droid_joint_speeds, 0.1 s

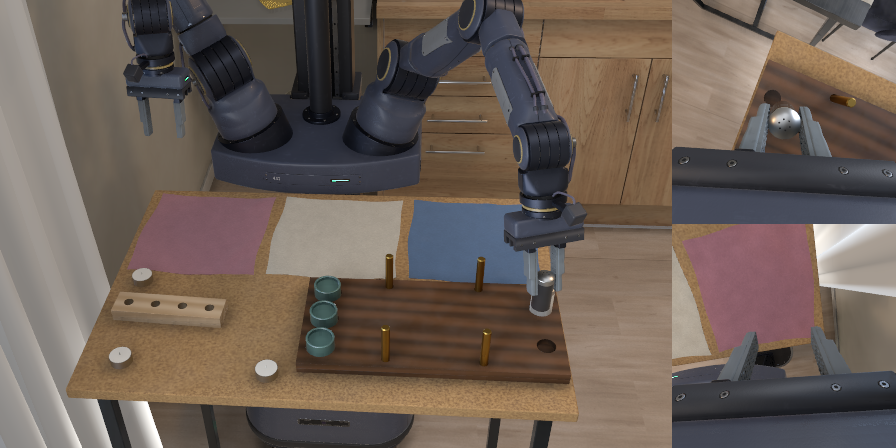R joints -32 -15 -23 125 -30 68 25, 302 -263 216, 13 -1 -99, -10 -100 0, 55. L joints 14 43 -2 55 -21 59 7, 647 425 159, 29 9 -95, 31 -95 0, 29. Torso joints 571. Base. Camera 1626 215 1026, -79 -9 -61, -9 100 -3

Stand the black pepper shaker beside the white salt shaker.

[0.00, 0.00, 0.00, 0.00, 0.00, 0.00, 0.00, 0.50, 0.14, 0.14, 0.02, -0.15, 0.04, -0.04, -0.13, 0.79, 0.000, 0.000, 0.000, 0.00]
